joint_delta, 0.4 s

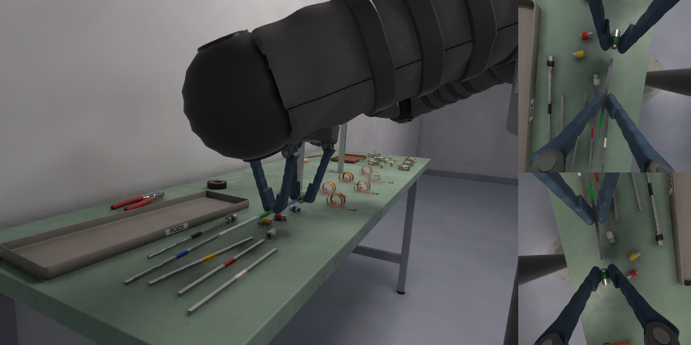R joints 62 37 -72 114 105 -102 19, 455 -70 878, 2 26 -97, 99 -10 0, 15. L joints 62 30 -71 107 109 -110 11, 468 43 882, -2 -21 -98, -99 10 0, 5. Camera 189 665 1067, 44 -88 -18, -89 -46 4

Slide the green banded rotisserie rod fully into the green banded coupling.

R512477491493496493520485 L501500500500500499501498
